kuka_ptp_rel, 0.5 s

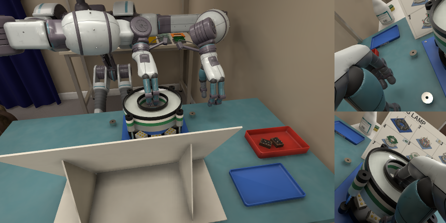R joints 134 -3 -92 107 -125 98 -75, 590 308 104, 14 1 -99, 99 7 14, 47, tips 21 23 153, 34 91 154, 9 92 154. L joints 129 99 -88 127 66 -70 50, 575 535 80, 0 0 -100, -95 -32 0, 41, tips 22 -27 153, 33 -89 155, 9 -89 154. Torso joints 312. Base. Camera 1206 333 482, -81 5 -59, 7 100 -2

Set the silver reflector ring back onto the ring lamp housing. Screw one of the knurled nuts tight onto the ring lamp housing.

R: PTP_REL {A1 -0.73, A2 -0.14, A3 -1.07, A4 0.03, A5 -0.94, A6 -0.50, A7 0.61}
R: GRIP(32.7)
